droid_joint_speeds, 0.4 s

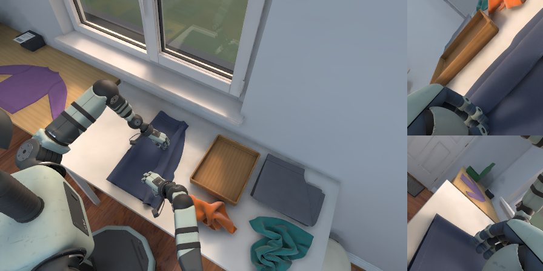R joints 86 33 91 110 41 -23 -108, 360 47 135, -16 26 -95, -23 93 30, 52, tips 13 7 104, 18 72 106, 3 72 105, -11 72 102. L joints 115 18 -24 99 -53 9 -60, 504 279 18, 10 -7 -99, -77 63 -13, 0, tips 13 -36 103, 18 -45 104, 3 -47 104, -11 -48 102. Torso joints 694. Base. Camera 301 -372 1028, 34 49 -80, 87 -49 7

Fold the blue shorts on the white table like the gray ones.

[0.00, 0.00, 0.00, 0.00, 0.00, 0.00, 0.00, 0.34, 0.000, 0.000, 0.000, 0.000, 0.000, 0.000, 0.000, 0.000, 0.000, 0.000, 0.000, 0.000, 0.02, -0.19, 0.16, 0.07, 0.15, 0.16, 0.13, 1.00, 0.003, -0.025, -0.008, 0.000, 0.014, -0.005, 0.000, 0.007, -0.003, 0.000, 0.012, 0.000, 0.000, 0.000, 0.000, 0.000]
